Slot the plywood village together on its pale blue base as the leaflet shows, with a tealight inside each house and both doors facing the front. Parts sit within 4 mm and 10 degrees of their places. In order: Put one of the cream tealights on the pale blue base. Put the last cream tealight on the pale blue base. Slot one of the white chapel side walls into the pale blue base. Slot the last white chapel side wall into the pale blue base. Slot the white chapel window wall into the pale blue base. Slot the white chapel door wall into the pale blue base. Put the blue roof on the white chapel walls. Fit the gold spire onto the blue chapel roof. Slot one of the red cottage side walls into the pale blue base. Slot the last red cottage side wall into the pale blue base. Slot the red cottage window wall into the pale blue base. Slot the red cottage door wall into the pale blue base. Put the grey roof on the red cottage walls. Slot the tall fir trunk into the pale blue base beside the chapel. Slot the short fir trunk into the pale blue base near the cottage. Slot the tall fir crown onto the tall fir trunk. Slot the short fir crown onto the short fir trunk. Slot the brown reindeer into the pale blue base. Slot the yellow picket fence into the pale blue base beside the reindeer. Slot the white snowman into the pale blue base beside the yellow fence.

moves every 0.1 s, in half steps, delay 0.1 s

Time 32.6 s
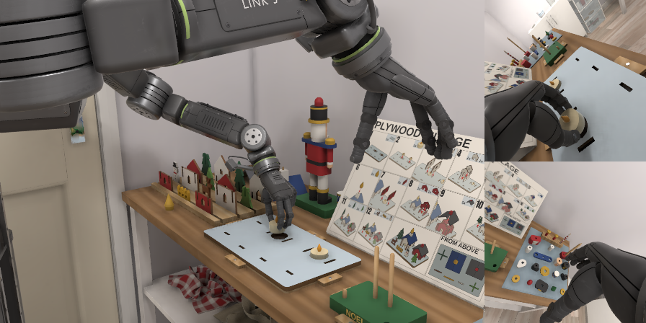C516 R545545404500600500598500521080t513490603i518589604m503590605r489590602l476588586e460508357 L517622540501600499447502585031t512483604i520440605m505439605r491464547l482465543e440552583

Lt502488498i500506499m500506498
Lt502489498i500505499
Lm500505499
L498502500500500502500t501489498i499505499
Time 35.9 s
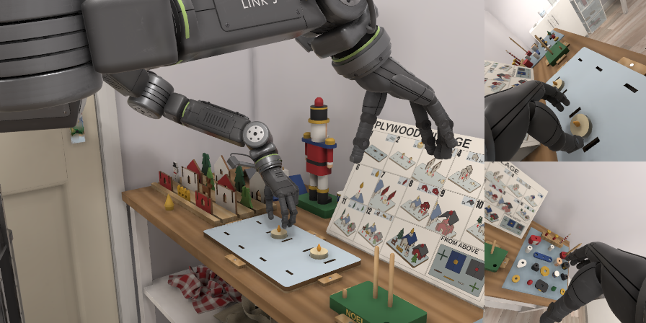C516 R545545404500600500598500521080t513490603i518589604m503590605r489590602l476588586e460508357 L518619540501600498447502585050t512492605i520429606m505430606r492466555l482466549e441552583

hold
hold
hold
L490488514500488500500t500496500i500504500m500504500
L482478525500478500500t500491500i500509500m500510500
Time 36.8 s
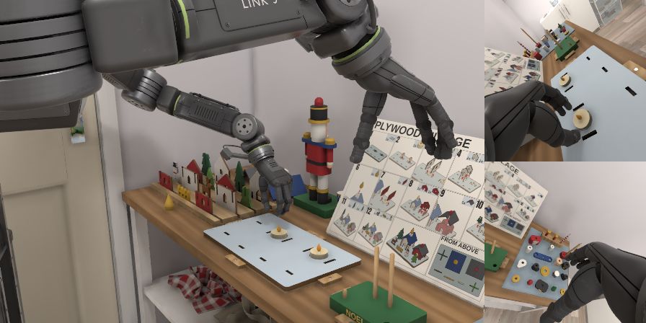C516 R545545404500600500598500521080t513490603i518589604m503590605r489590602l476588586e460508357 L515615545500600498434501575028t512482605i520441606m505441606r492466556l482467550e435548590

L463488550498452498500t500498499i499503499m500502499
L465488550498452498500t501488497i499507498m500506497r500500498l500500499
L463490548500452500500t500498500i500501500m500501500r500499500l501500500
L465490548500452500500i500498501m500498501r500500501
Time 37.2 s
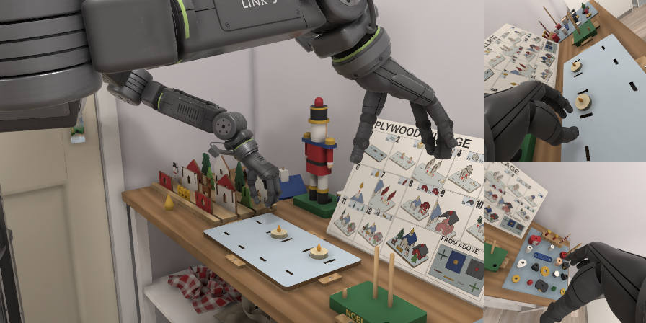C516 R545545404500600500598500521080t513490603i518589604m503590605r489590602l476588586e460508357 L509613554502600498416502554018t513477604i520446605m505446605r492466555l482467550e425544595

L465490548500450500500r500500501
L465490550500450498500i500498500
L463490550500450498500
L463490550500452498500
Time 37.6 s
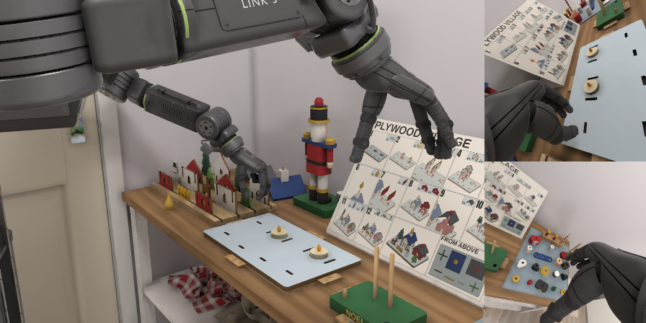C516 R545545404500600500598500521080t513490603i518589604m503590605r489590602l476588586e460508357 L502611563502600499403503524020t512477605i520445605m505444606r492466556l483467550e413543598

L465490550500452498500
L465490550500452500500
L465490550500452500500
L465488550500450500500
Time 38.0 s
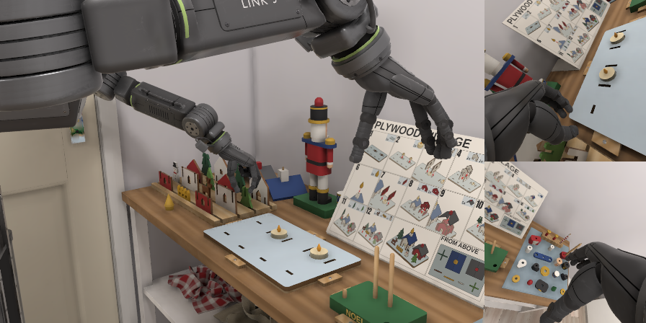C516 R545545404500600500598500521080t513490603i518589604m503590605r489590602l476588586e460508357 L497610570503600499400503500020t512477605i520444605m505444606r492466556l483467550e408541599

L465488550500450498500
L465490548500452498500
L466492546502452500500
L470494539502452500500
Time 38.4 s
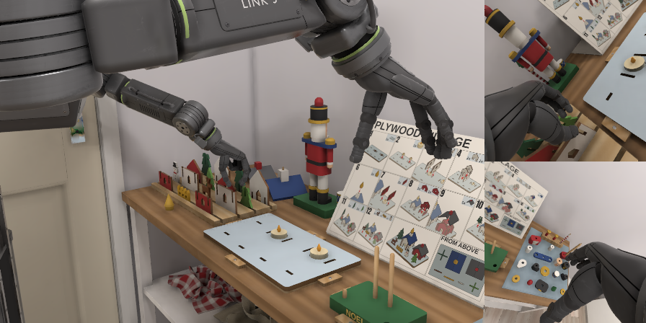C516 R545545404500600500598500521080t513490603i518589604m503590605r489590602l476588586e460508357 L492608578504600500404504472020t512477605i520444605m505444606r492466556l483467550e402539600

L471508539502458500500
L473520538500466500500
L480520527500478500500
L488512516
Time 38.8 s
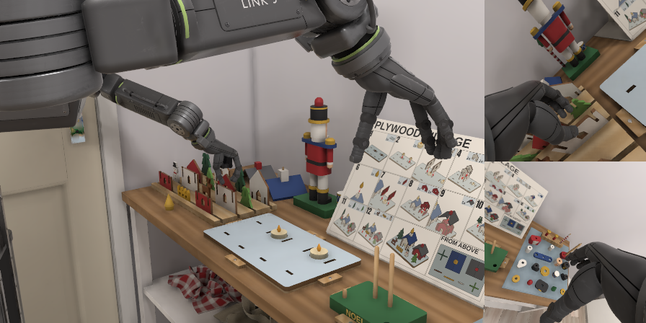C516 R545545404500600500598500521080t513490603i518589604m503590605r489590602l476588586e460508357 L487609585504600501414504450020t512477605i520444605m505444606r492466556l483467550e399539600

hold
hold
hold
L498518498
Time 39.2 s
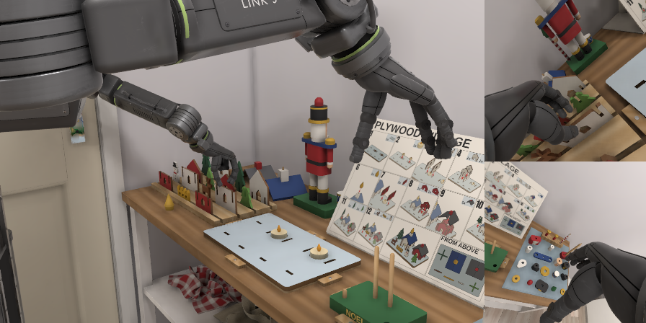C516 R545545404500600500598500521080t513490603i518589604m503590605r489590602l476588586e460508357 L486611587503600501416504445020t512477605i520444605m505444606r492466556l483467550e398540599

L498536498502502500500
L498534498
hold
hold
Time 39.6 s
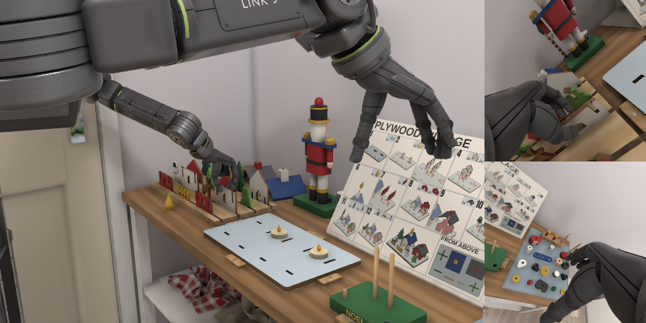C516 R545545404500600500598500521080t513490603i518589604m503590605r489590602l476588586e460508357 L486615587503600502416504446020t512477605i520444605m505444606r492466556l483467550e398543598

L498502500
hold
hold
Lt500494500i500505500m500506500
hold
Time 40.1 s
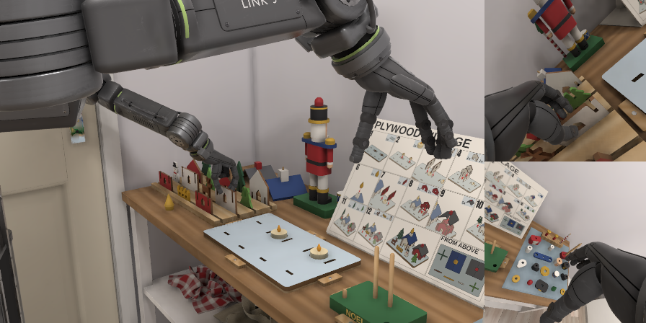C516 R545545404500600500598500521080t513490603i518589604m503590605r489590602l476588586e460508357 L486616587504600502416504446020t512477605i520444605m505444606r492466556l483467550e398543597

Li500505500m500506500
Lt500495500i500505500m500506500
Lt500495500i500505500m500506500
Lt500495500i500505500m500506499
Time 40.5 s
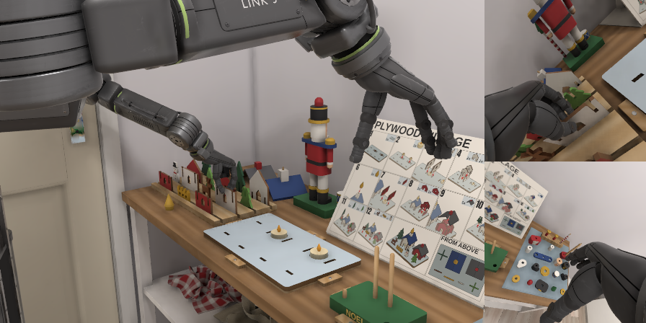C516 R545545404500600500598500521080t513490603i518589604m503590605r489590602l476588586e460508357 L486616587504600502416504446005t513470605i520452605m505453606r492466556l483467550e398543597

Lt500499500i500506500m500502499
Lt500497499i500504500m500502499
Lt501491497i499503498m500504498r500500499l500500499
Lt502485495i498504497m500507497r500500497l500500498
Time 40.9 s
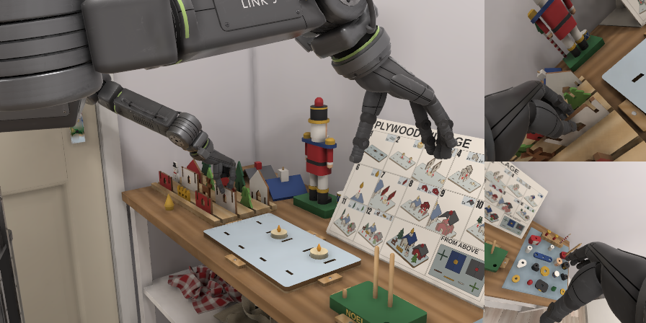C516 R545545404500600500598500521080t513490603i518589604m503590605r489590602l476588586e460508357 L486616587504600502416504446003t512470605i521455606m505454606r492466556l483467550e398543597

Lt502482493i498506496m500508496
Ll500500498
L498494500r500500498l501500498
L498486500r500500498
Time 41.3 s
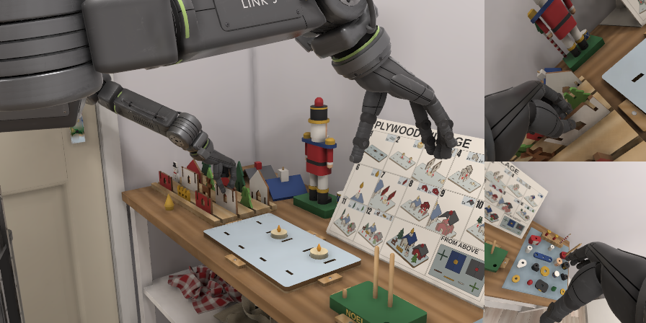C516 R545545404500600500598500521080t513490603i518589604m503590605r489590602l476588586e460508357 L486616587504600502416504446001t513468604i520454605m506454606r492466553l482467548e398543597

L498478500t501485495r500500498l501500498e503482510
L498470500
L498466498m498509496r500500498l500500498
L498462498
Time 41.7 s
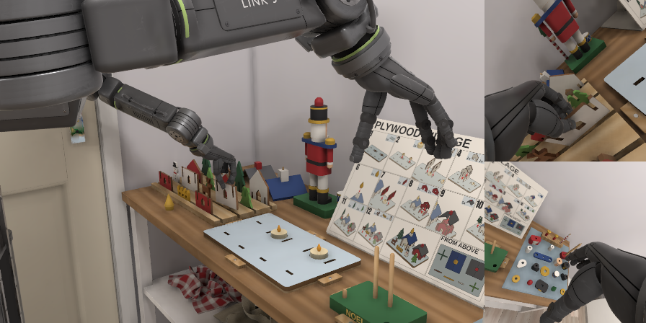C516 R545545404500600500598500521080t513490603i518589604m503590605r489590602l476588586e460508357 L486612587504600502416504446001t513468605i520454605m506454606r492467551l483467546e399541599

L498466500
Lt502484494m500508496r500499498l500499499
hold
hold
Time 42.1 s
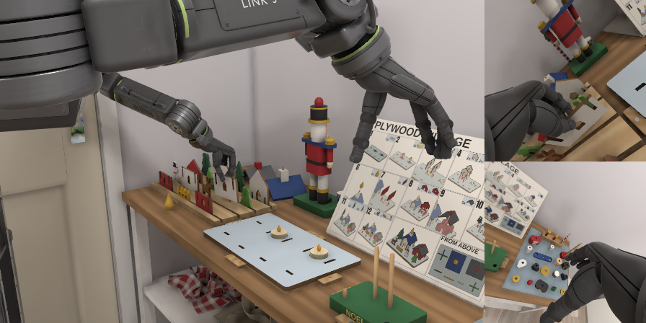C516 R545545404500600500598500521080t513490603i518589604m503590605r489590602l476588586e460508357 L486607587504600502416504446001t513468605i520454605m505455606r492466548l482466544e399537601

hold
L505482491500504500500
L509466482500512500500t501484494r499499499l500499499
L518468471500524500500
L525480462502536500500
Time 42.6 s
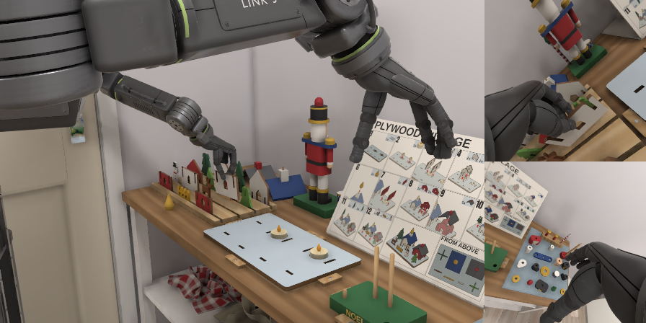C516 R545545405500600500598500521080t513490603i518589604m503590605r489590602l476588586e460508357 L487604585503600502414504449001t513468605i520454605m505455606r492465548l482466543e399536601

L530492455502542500500
L533496449502546500500
L532498447500548500500
L534498446500548500500
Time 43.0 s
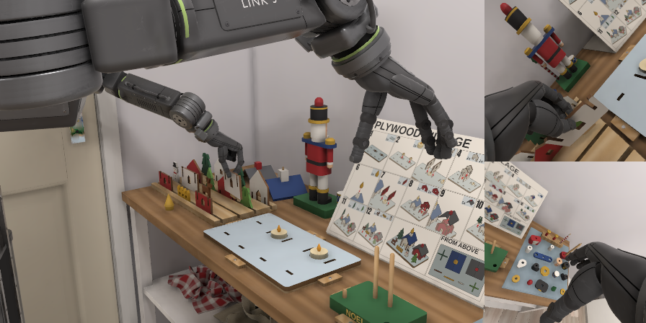C516 R545545404500600500598500521080t513490603i518589604m503590605r489590602l476588586e460508357 L491603579504600503405504468001t513468605i520454605m505455606r491465547l482465543e402537601

L534498446502548500500
L534498446502548500500
L534498446502548500500
L534498444500548500500
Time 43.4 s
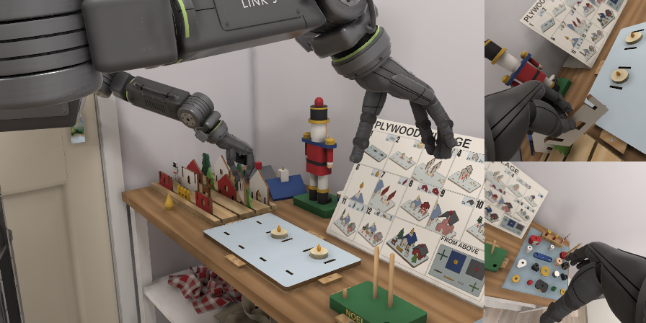C516 R545545404500600500598500521080t513490603i518589604m503590605r489590602l476588586e460508357 L497603570504600503400504495001t513468605i520454605m505455606r491465547l482465543e407540600

L534498446500548500500
L534498446500550500500
L534498446502548500500
L534498446502548500500
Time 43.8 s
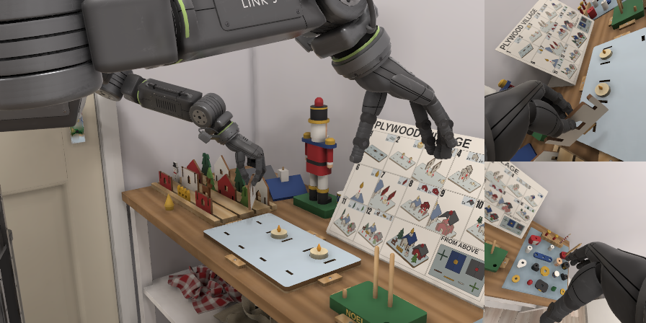C516 R545545404500600500598500521080t513490603i518589604m503590605r489590602l476588586e460508357 L504603561504600502403503523001t513468605i520454605m505455606r491465547l482465543e414542598

L534498446502548500500
L534498446500548500500
L536498446500548500500
L534498446500548500500
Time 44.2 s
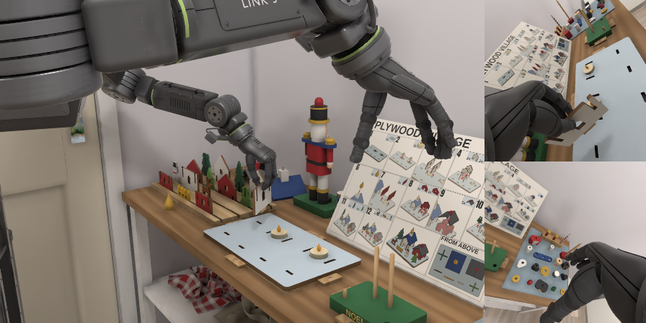C516 R545545404500600500598500521080t513490603i518589604m503590605r489590602l476588586e460508357 L511603551504600502414503552001t513468605i520454605m505455606r491465547l482465543e426544595

L534498446502548500500
L534498446502548500500
L529498453502548500500
L526502460502548500500
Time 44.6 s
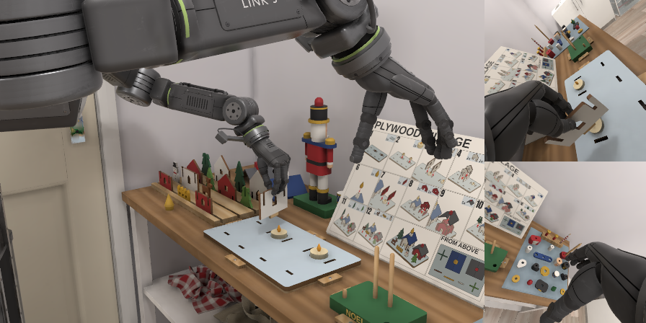C516 R545545404500600500598500521080t513490603i518589604m503590605r489590602l476588586e460508357 L516603543504600501430502571001t513468605i520454605m505455606r491465547l482465543e433546592

L523512462502540498500
L523524464500532498500
L516540473e535516466
L509548482500510500500
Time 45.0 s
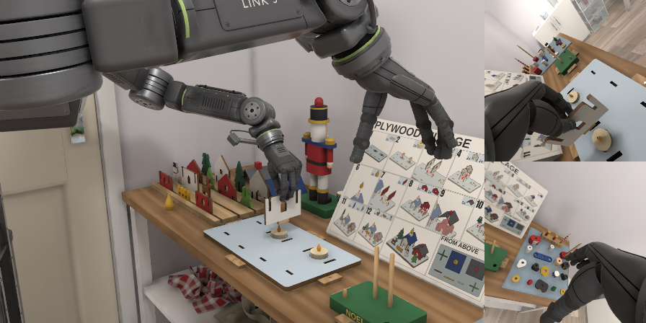C516 R545545404500600500598500521080t513490603i518589604m503590605r489590602l476588586e460508357 L521605536505600501449502586001t513468605i520454605m505455606r491465547l482465543e442548586

L503538493
L500520498
hold
Lt500484493i499506498r500499499
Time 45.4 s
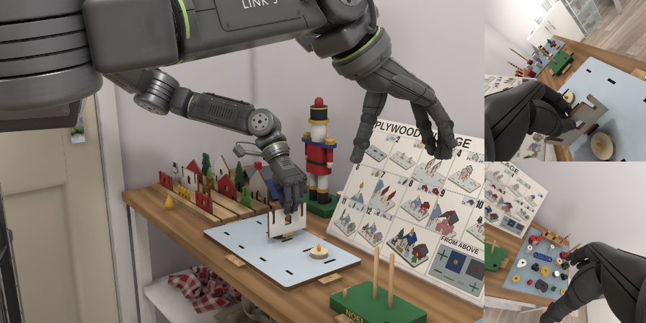C516 R545545404500600500598500521080t513490603i518589604m503590605r489590602l476588586e460508357 L522611534505600501452502588001t513468605i520454605m505455606r491465547l482465543e445550582

hold
hold
L496506501
L496512501500498498500
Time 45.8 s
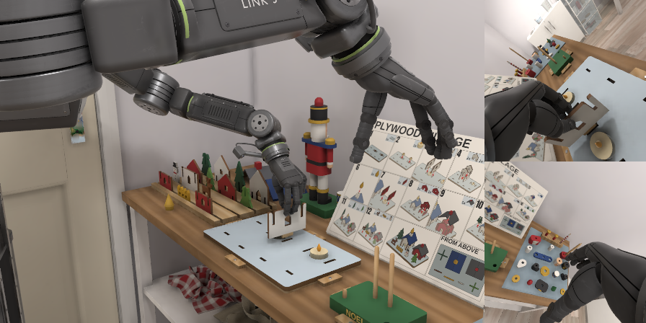C516 R545545404500600500598500521080t513490603i518589604m503590605r489590602l476588586e460508357 L522612534505600501452502588001t513468604i520453605m505454606r491464547l482465543e445550582

L496516501
L498516500
L498510500
hold
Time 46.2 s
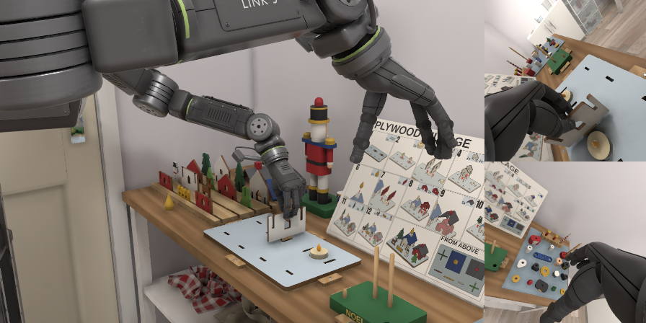C516 R545545404500600500598500521080t513490603i518589604m503590605r489590602l476588586e460508357 L522614534506600501452502588001t513467604i520453605m505454606r491464547l482465543e444551582

hold
hold
L496498503
L496492503
L496490503
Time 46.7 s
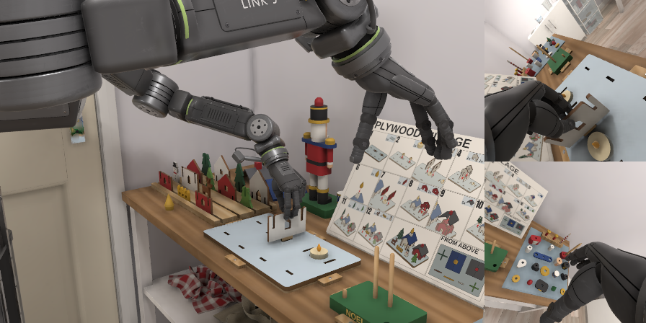C516 R545545404500600500598500521080t513490603i518589604m503590605r489590602l476588586e460508357 L522614534506600501452502588001t512467604i520453605m505454606r491464547l482465543e444551582

hold
L498494500
hold
hold
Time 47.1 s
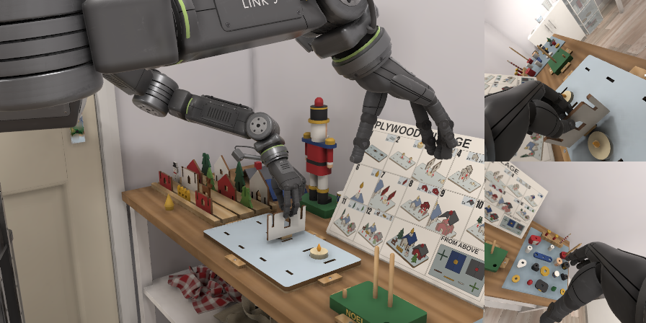C516 R545545404500600500598500521080t513490603i518589604m503590605r489590602l476588586e460508357 L522613534506600501452502588001t512467604i521453605m505454606r491464547l482465543e444550582

hold
L498500502495500497500
L496504503489498494500t501485495i498508498
L497508505
L497512505
